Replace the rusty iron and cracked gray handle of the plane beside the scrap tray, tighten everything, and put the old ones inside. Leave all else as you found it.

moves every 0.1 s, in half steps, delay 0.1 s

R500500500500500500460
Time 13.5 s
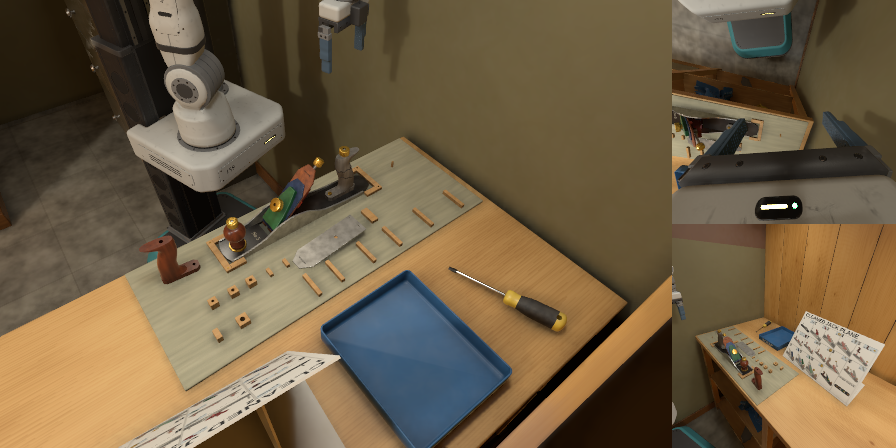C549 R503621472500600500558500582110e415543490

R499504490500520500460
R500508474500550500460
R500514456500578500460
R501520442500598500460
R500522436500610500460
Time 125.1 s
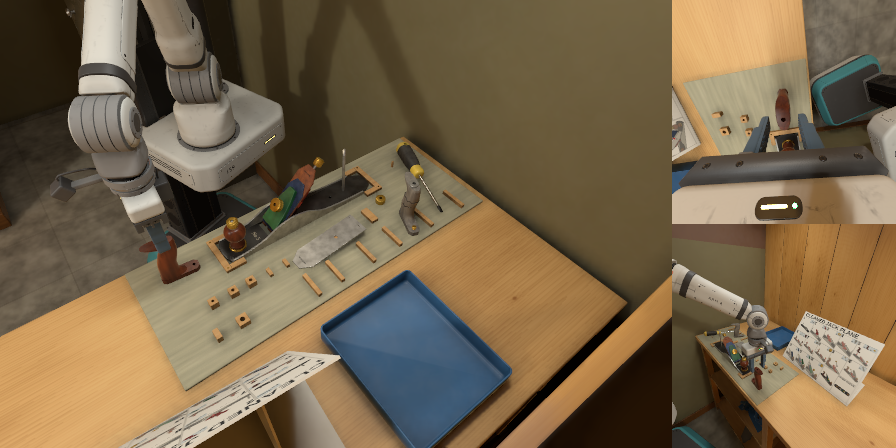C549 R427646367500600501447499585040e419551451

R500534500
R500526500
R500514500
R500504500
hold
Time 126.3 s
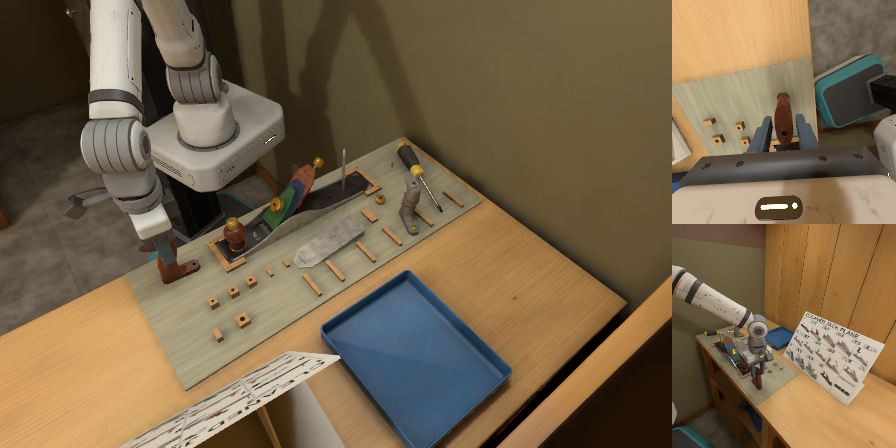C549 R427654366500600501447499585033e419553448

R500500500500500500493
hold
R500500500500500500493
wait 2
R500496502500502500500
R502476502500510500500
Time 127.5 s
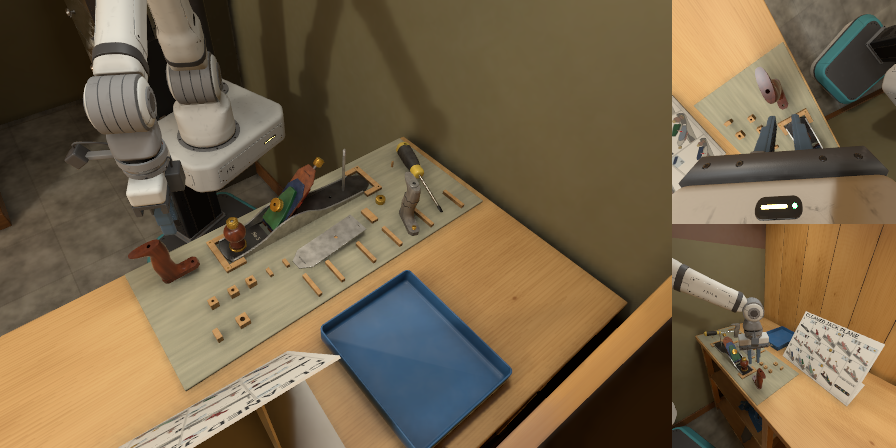C549 R434638372500600500491500600018e420549456

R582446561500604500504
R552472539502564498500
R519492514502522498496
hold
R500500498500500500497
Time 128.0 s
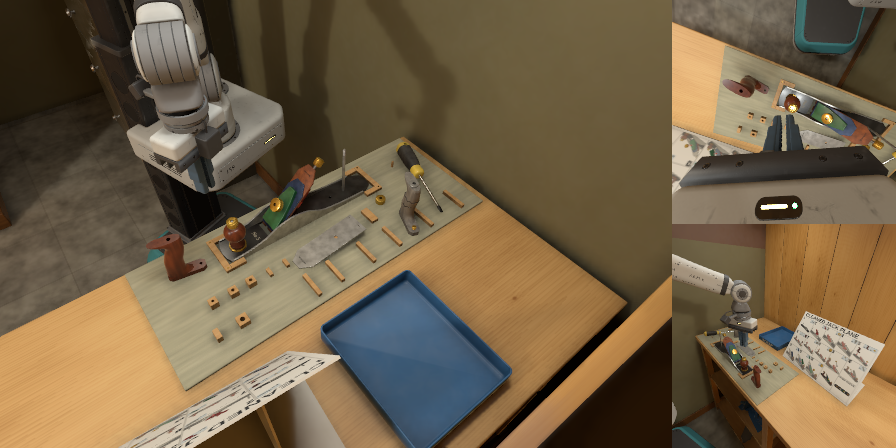C549 R446629381500600500546500589006e422546467

hold
hold
R481516486500470500540
R461532470500436500500
R439550453502408500500
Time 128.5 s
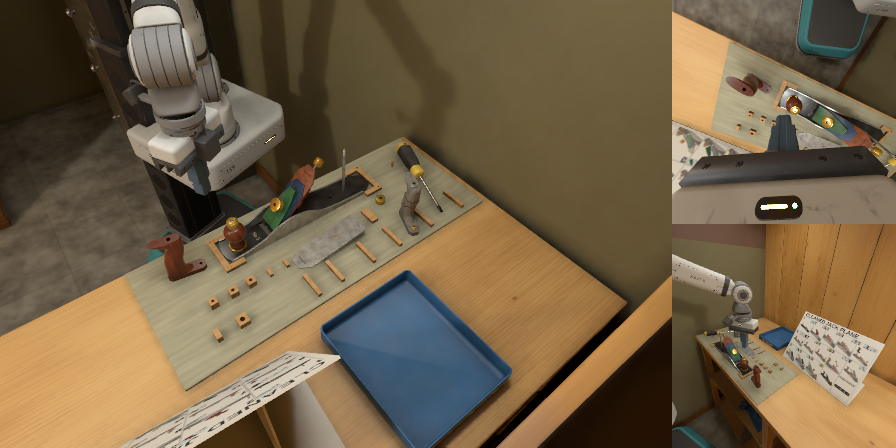C549 R444631380500600500534500594000e422546466

R433558446500396500500
R437554450500402500500
R450540460498420500500
R472522479498452500500
hold
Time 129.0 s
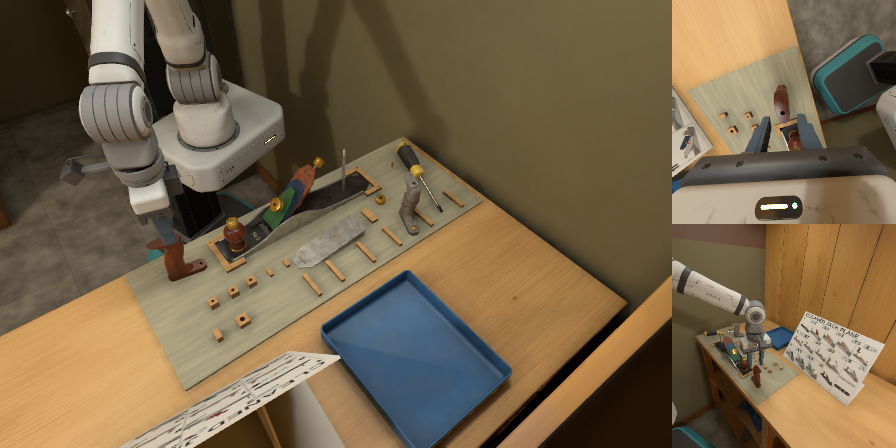C549 R430643368500600501458500591040e420550454

hold
hold
hold
R500514500
R500530500
R500540500
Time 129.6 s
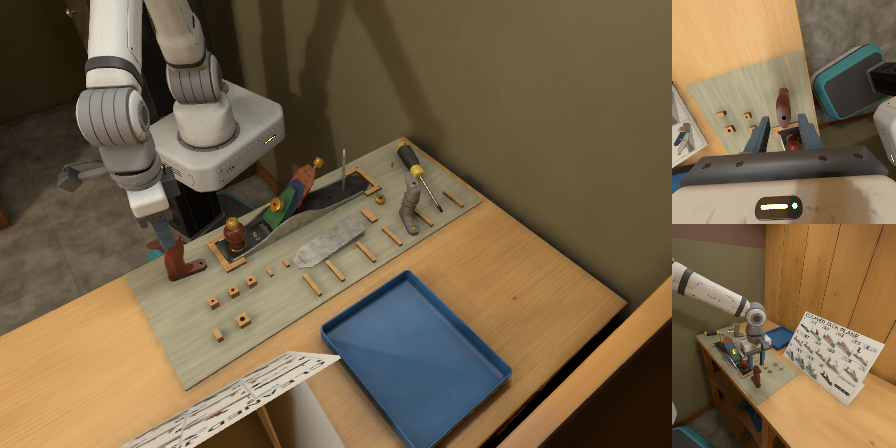C549 R430644368500600500455500589040e419550453

R500540500
R500534502
R500526500
hold
R500504500
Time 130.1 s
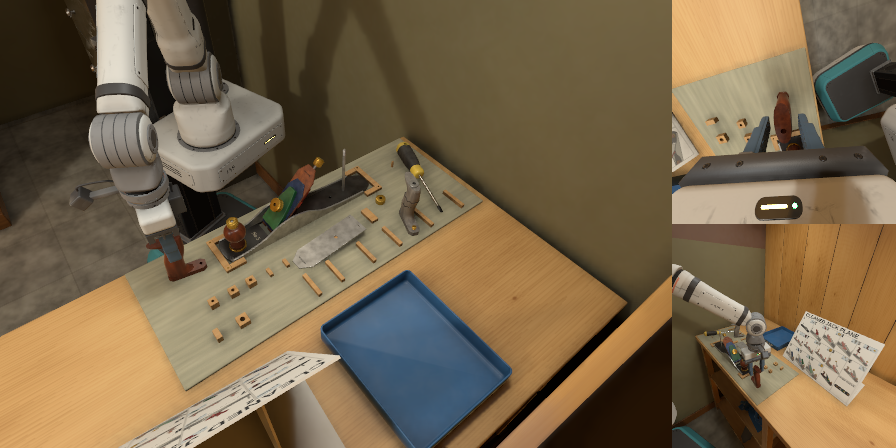C549 R430653368500600500455500589040e420552449

hold
hold
R500500500502500500493
hold
hold
R500500500500500500493
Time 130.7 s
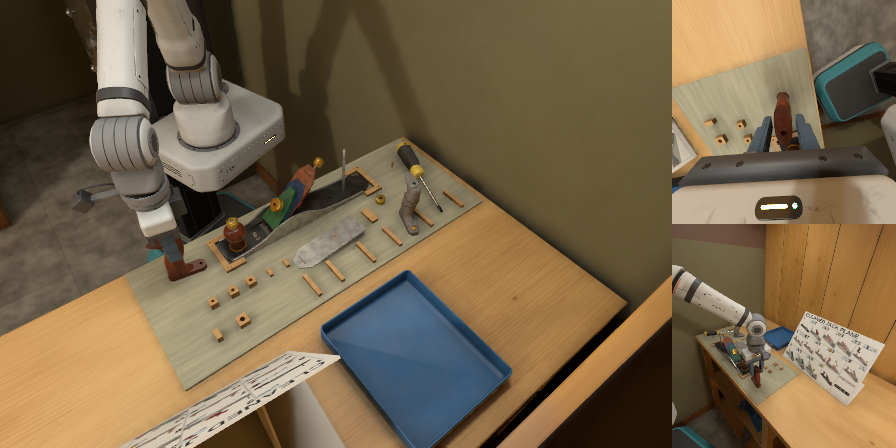C549 R430654368500600501455499589033e420552448

hold
R500500500500500500493
hold
hold
R500494500
R502474500500508500493
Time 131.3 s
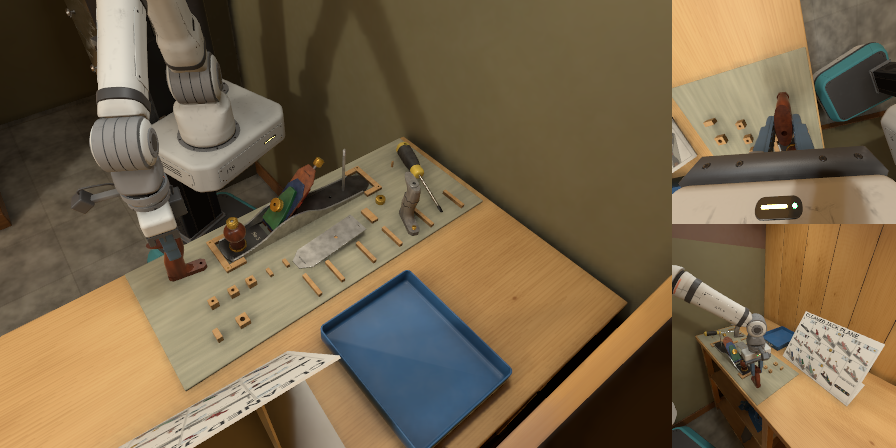C549 R430654368500600501455499589024e420552448

R508450501500522500504
R527426514498552502500
R551414527500582502500
R572416543500600500500
R583428554500604500500
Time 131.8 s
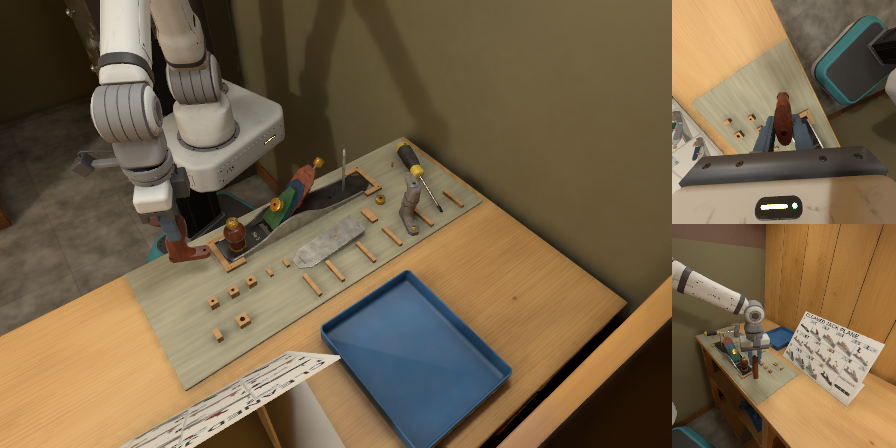C549 R435640370499600500488500599023e421549456

R590440564500604500500
R595448567500604498500
R595456567500602498500
R595460569502602498500
R597464571502602500500
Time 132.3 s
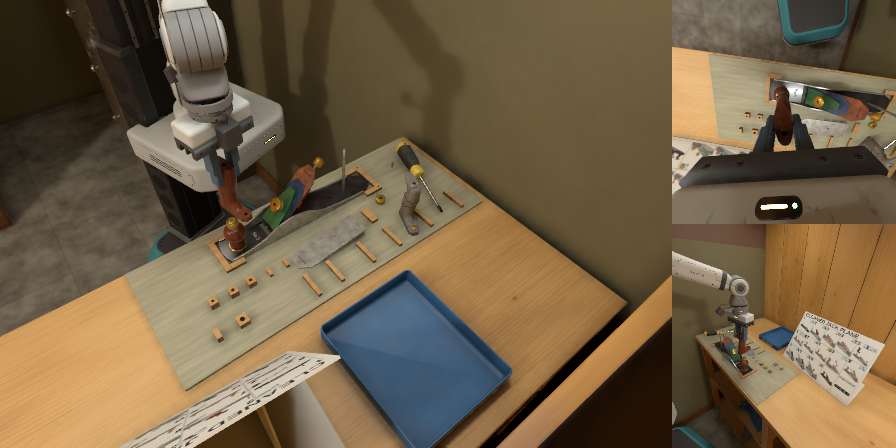C549 R457625386499600500571501570023e424546469

R597468573502602500500
R599474575500600498500
R599478575500598498500
R600484577500598498500
R599492575500596498500
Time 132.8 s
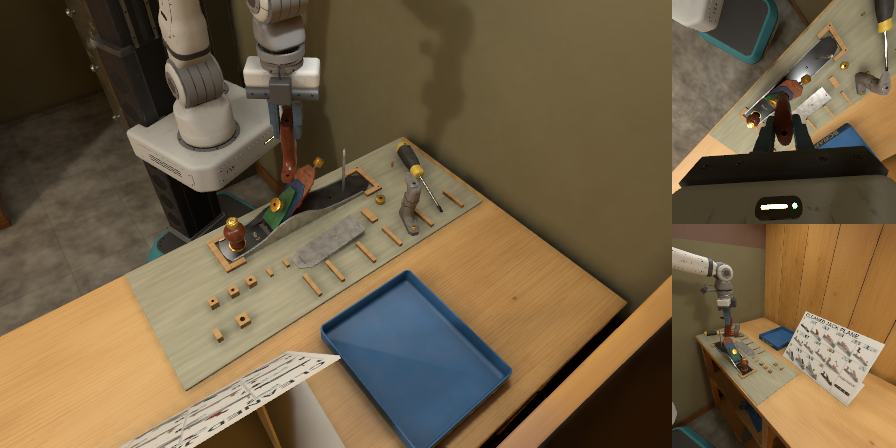C549 R482617405499600500599501489023e426545476

R595506571500592498500
R584518564502584498500
R558530543502562500500
R530534521502538500500
R509524507
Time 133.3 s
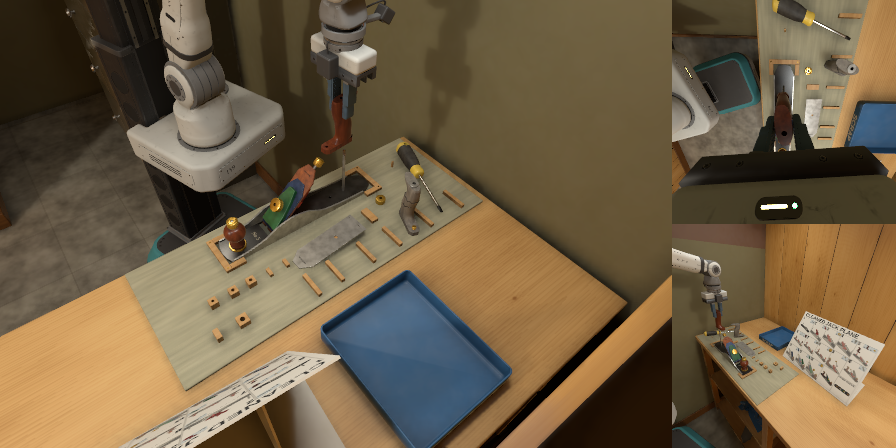C549 R503619421499600500566501425023e432545477

R502510502500506498500
hold
hold
R498504500498500500500
R498508502
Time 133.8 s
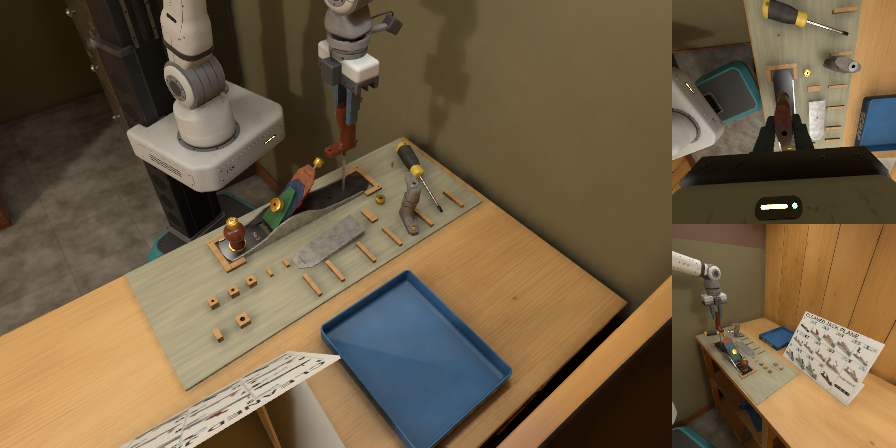C549 R504622422499600500560501420023e433546476

R498510502
R500510500
hold
R500502500
hold
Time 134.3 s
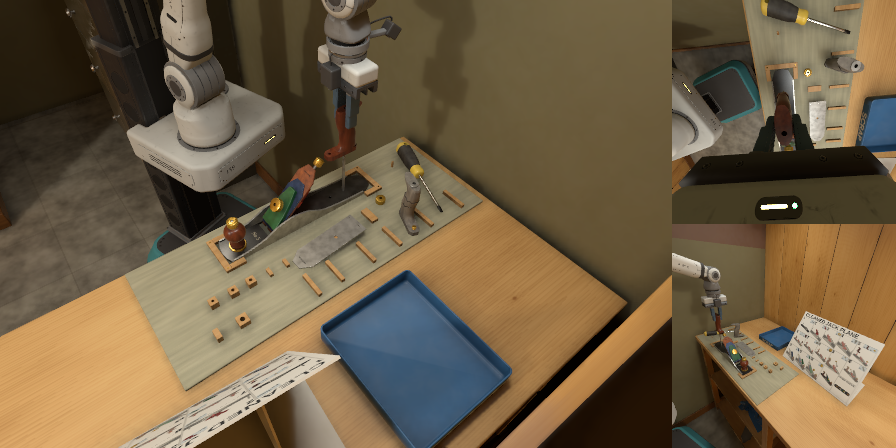C549 R504625422499600500560500420023e433546477

hold
R500524500
R500552500
R500580500
R500590500
R498590502
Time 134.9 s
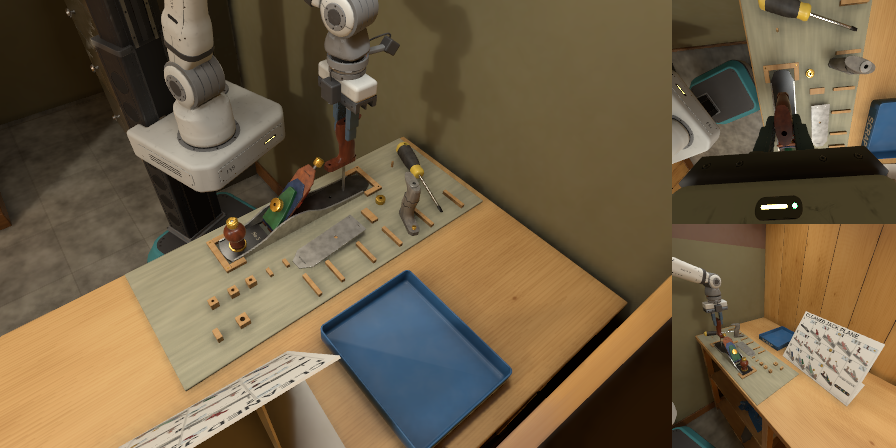C549 R504634422499600500560500420023e435546475

R500580500
R498558500
R500534500
R500514500
hold
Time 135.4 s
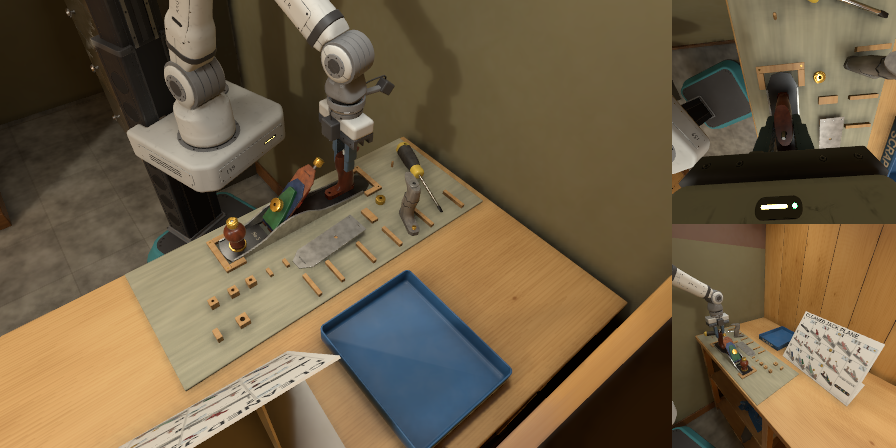C549 R504652422499600500560500420023e440548471

hold
R500500500500500498515
hold
hold
R500500500
R500496500
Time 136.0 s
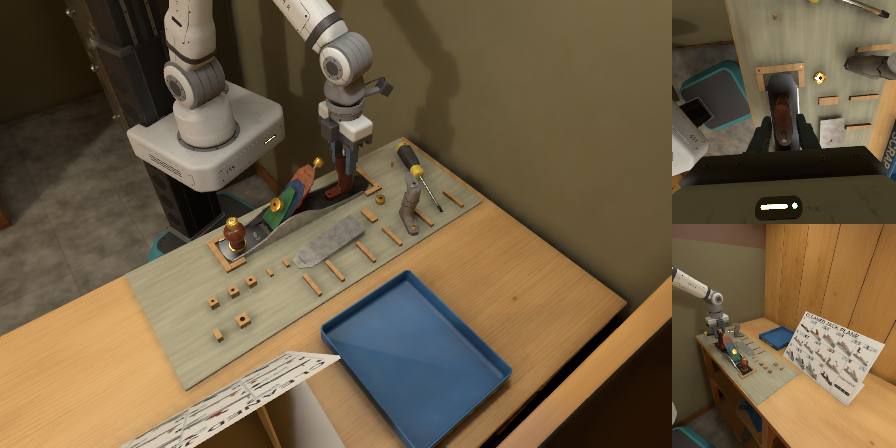C549 R504652422500600500560499420039e440548471

R500478500
R500458500
R500442500500494500500
R508438495500488502500
R536448479500472502500
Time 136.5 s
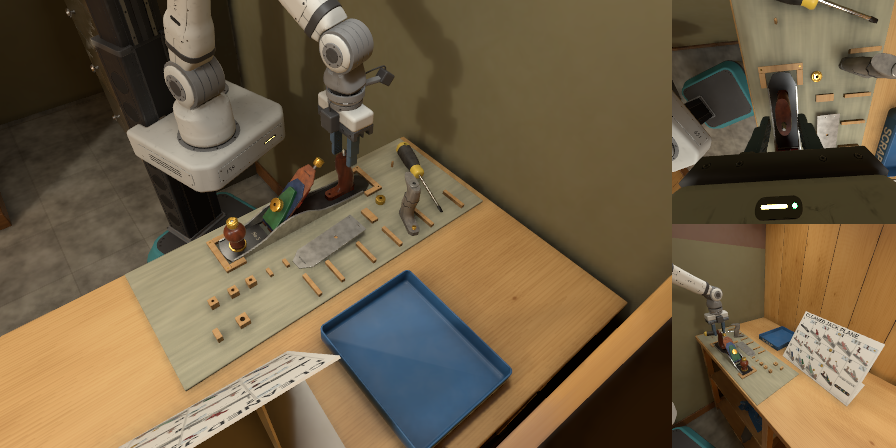C549 R504645422500600499561499421038e437547473

R567466460500458502500
R587492448500450502500
R593510443500452500500
R595522443502454500500
R591524445502454500500
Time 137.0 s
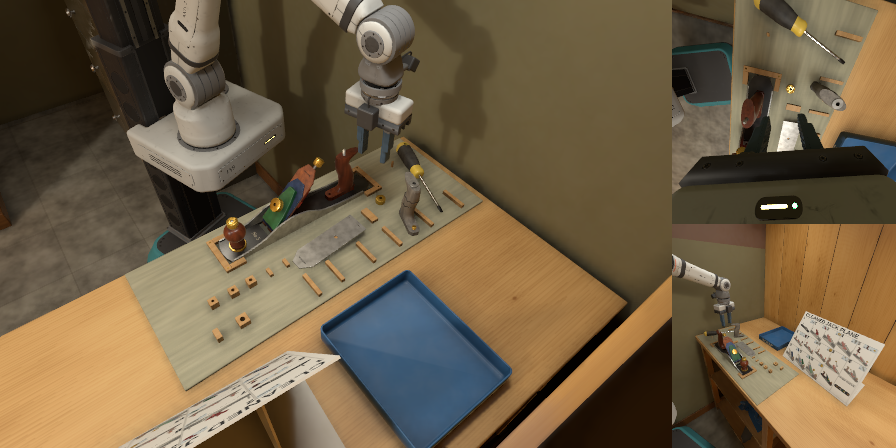C549 R520638412499600500584501446038e449553465

R576518457500458500500
R556508471498466498500
R529502485500482498500
R509500493500494498500
hold
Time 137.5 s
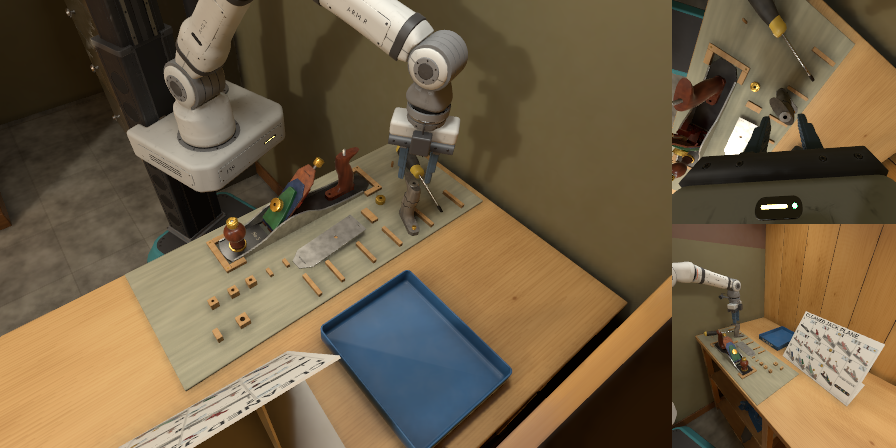C549 R537642403499600500597501475038e464563455

hold
R500500502500500500500
hold
R500504502500500500490
R500514500
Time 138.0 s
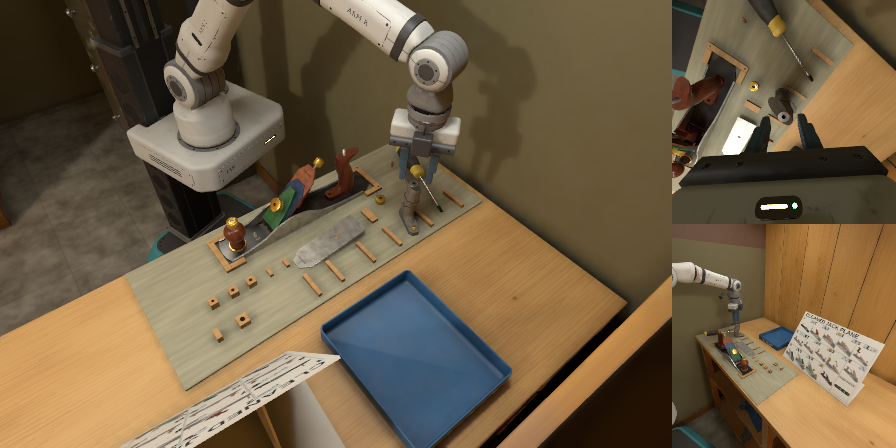C549 R537642402500600500597501475038e464563455

R498520500
R500518500
R500512500
hold
hold
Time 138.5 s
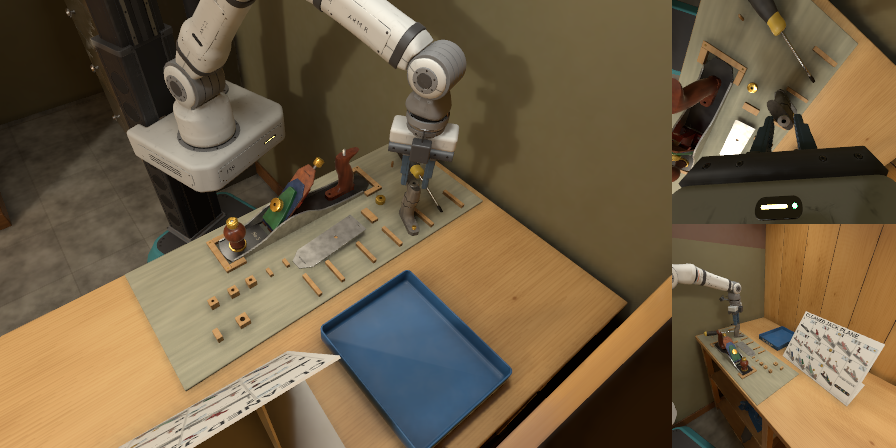C549 R537646402500600500597501475028e465564454

hold
R500500500500500500497
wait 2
R500500500500500500497
hold
R498500500500500500497
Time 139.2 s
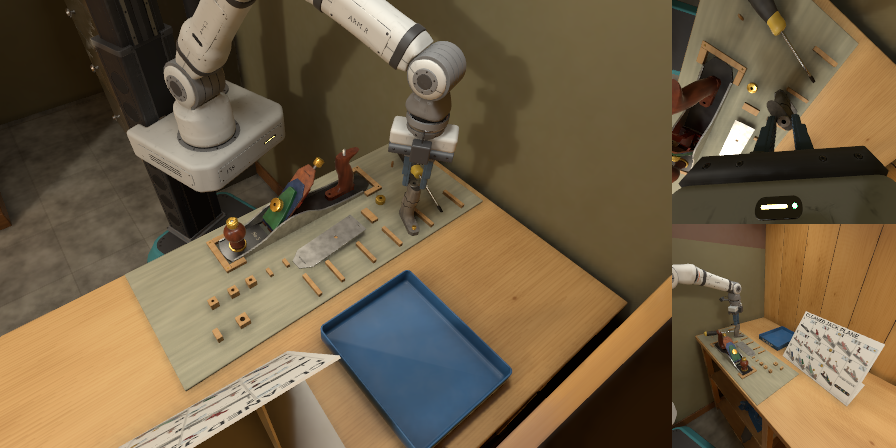C549 R537646402499600500597501475022e465564454

hold
R500500500500500500497
hold
R500500500500500500497
hold
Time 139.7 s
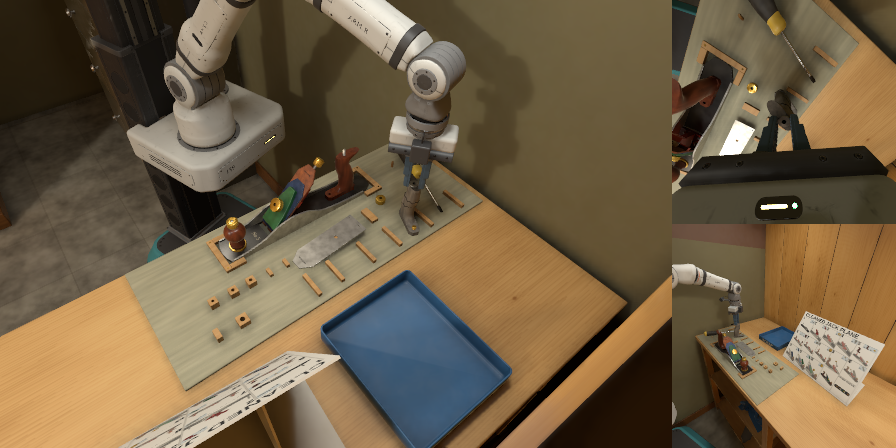C549 R537646402499600500597501475017e465564454

R500500500500500500497
R500488502500500500497
R498468502
R483450510
R460440524500502500497
R435444538
R418456548500502500500
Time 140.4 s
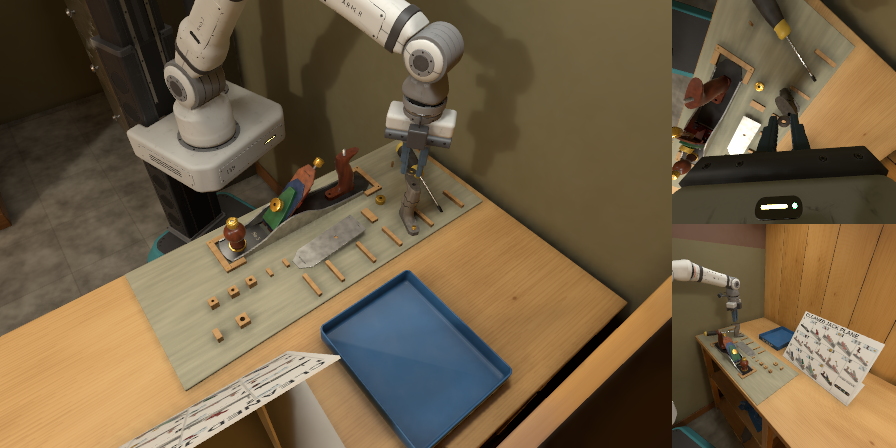C549 R534637405499600500597501475017e460560457

R409474553500502500500
R403488555
R409504553500502502500
R422524545
R447538533500502502500
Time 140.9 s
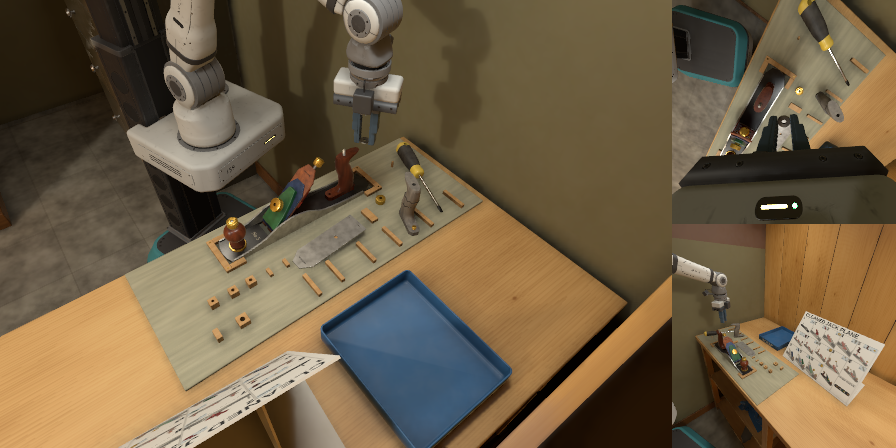C549 R511632418500600500596500473017e440548471

R473540517
R492530505
R500516500
hold
hold
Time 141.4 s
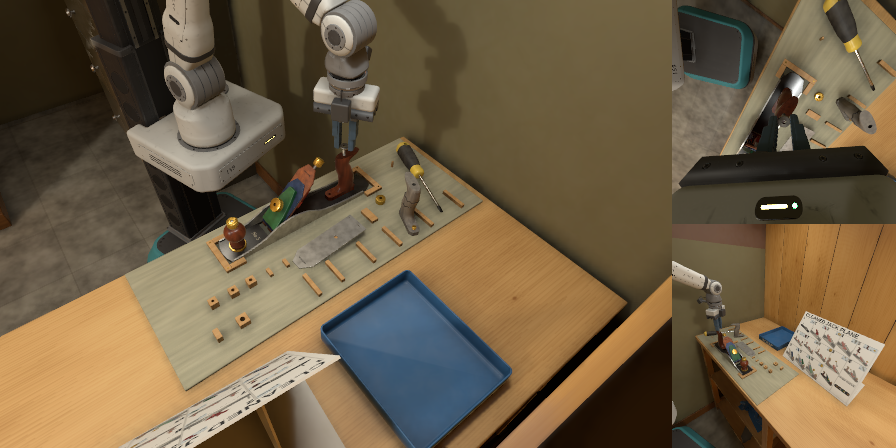C549 R504640422499600500596501472017e436547474

hold
R500504500502500500500
R498508500
R498512500
R500510500
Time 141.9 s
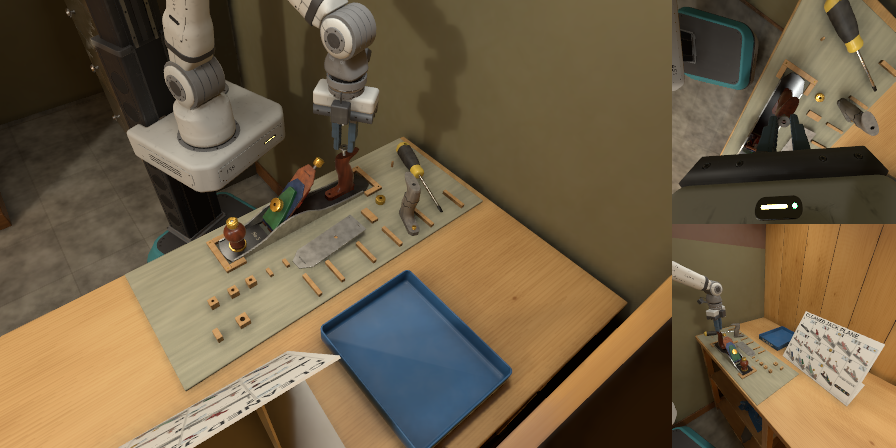C549 R504641422499600501596501472017e436547474

R500506500
hold
hold
hold
R500510500
R500518500
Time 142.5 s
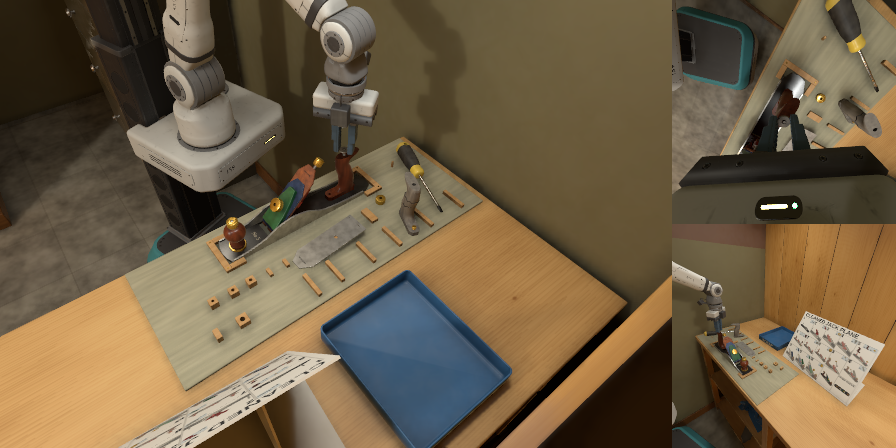C549 R504642422499600501596501472017e437547473

R500516500
hold
hold
R500500500500500500519
hold
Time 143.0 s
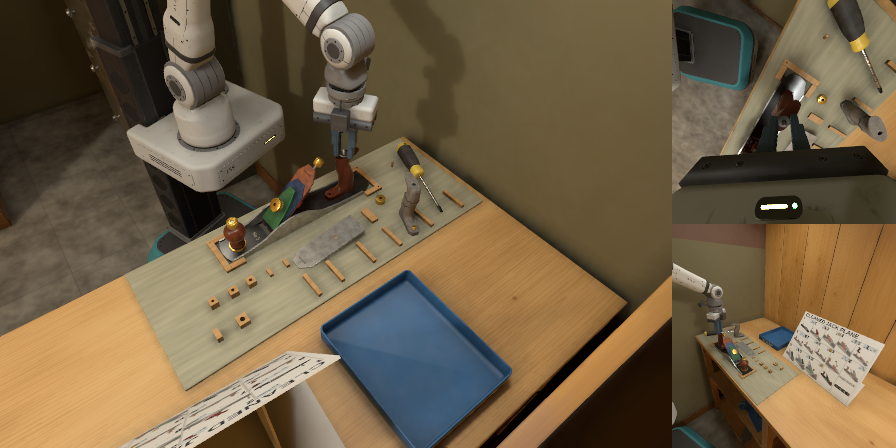C549 R504644422499600501596501472017e438547473

hold
hold
hold
hold
R500496500500502500500
R500480500500506498500
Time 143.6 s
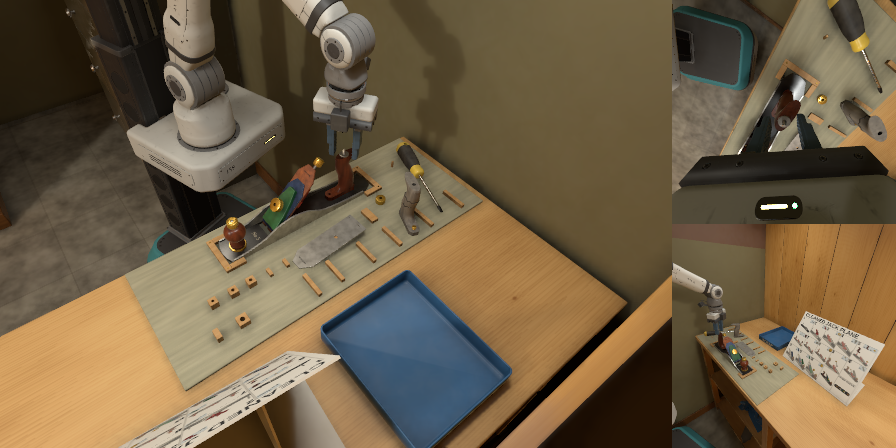C549 R504644422499600501596501472036e438547473

R498462500502516496500
R489456493509546491500
R481462486517578486500
R470474475525598486500
R459484470527602487500
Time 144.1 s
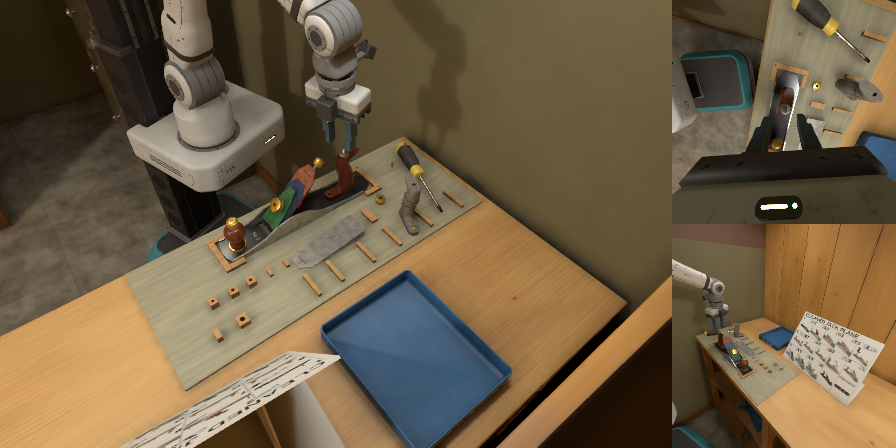C549 R502636420508599507578498437036e433546474

R452498464531600491500
R448504463536598495500
R446512459540598498500
R446516459542596500500
R446524459544594502500
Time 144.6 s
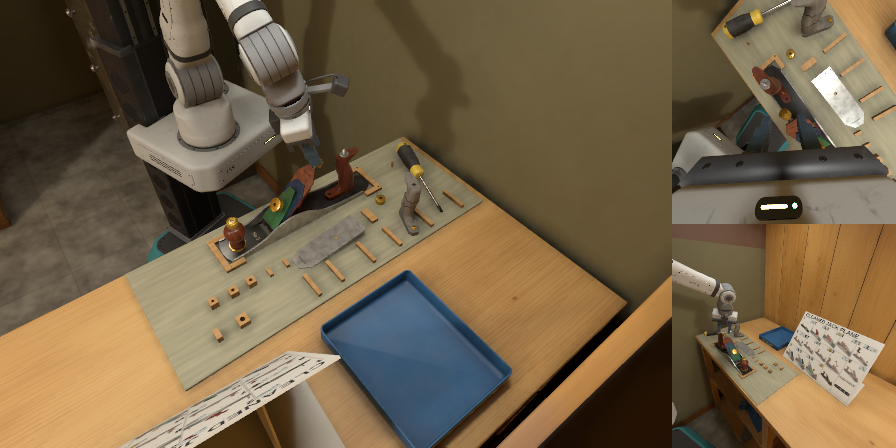C549 R489636411527594522501523403036e428546471

R446528461549592505500
R446532459553590509500
R448536461555588511500
R452540464559584513500
R457542468562580514500
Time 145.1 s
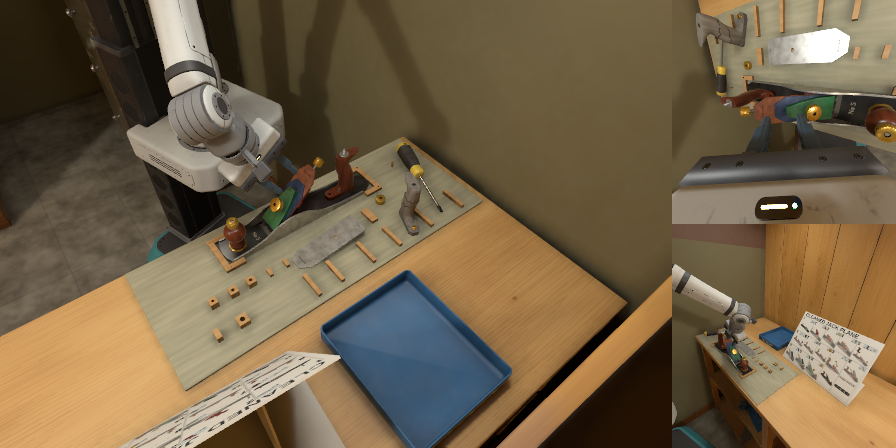C549 R476644401544583534433556451036e426549459

R465540471556568515500
R474534480545552514500
R485520491527530508500
hold
hold
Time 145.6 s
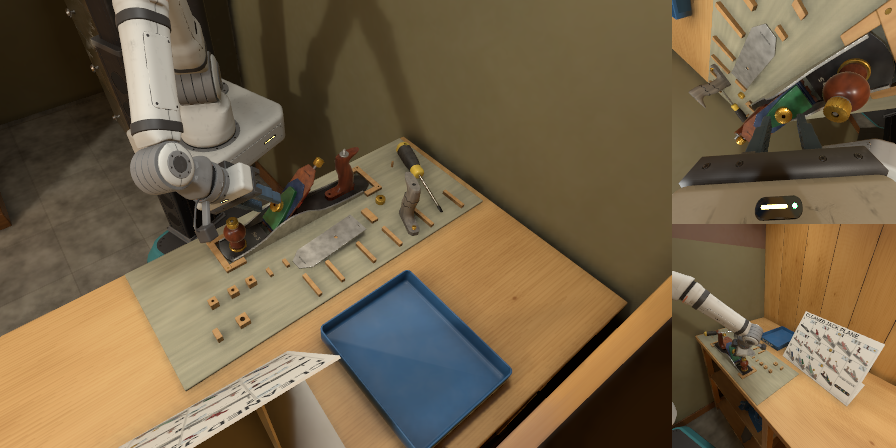C549 R469652395555573542418557509036e423555444

hold
R509510505
R515516509
R515518511
R511514509
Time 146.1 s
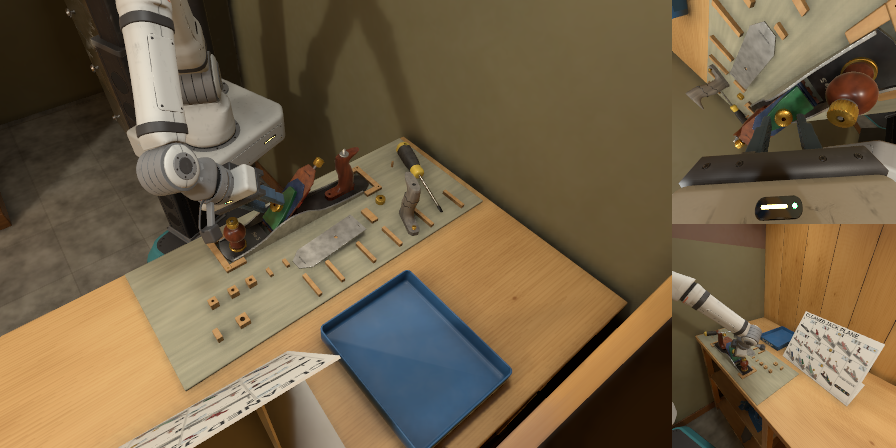C549 R471654397554573542418556508036e424555444

R507508505
hold
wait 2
R500500500500500500493
hold
R500500500500500500493
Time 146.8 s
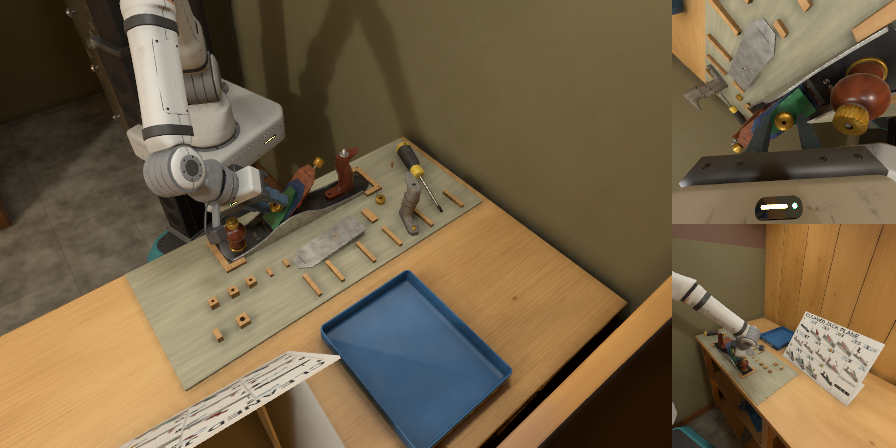C549 R472655398554573542418557508036e425555444

R500500500500500500493
hold
R500500500500500500493
hold
R500500500500500500493
R500500500485480489504
R500500500461446470500
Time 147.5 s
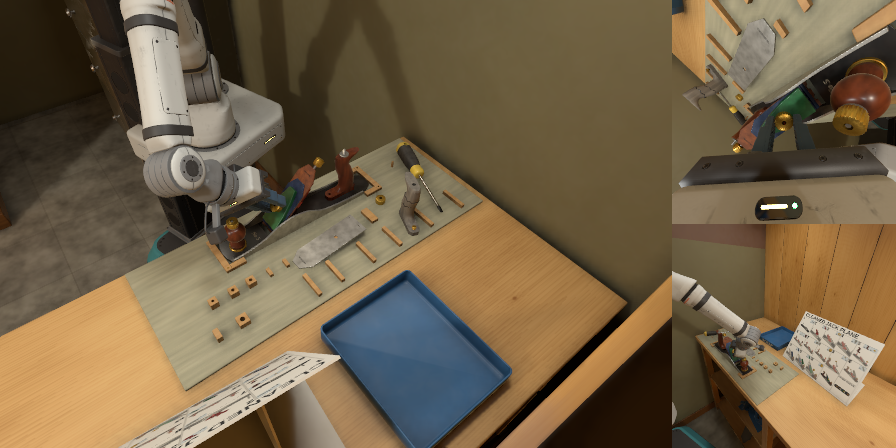C549 R472655398554573542418557508026e425555444

R498500500440418455500
R498498500433408448504
R498498500431408448500
R498500500431408448500
R498500500431406448500
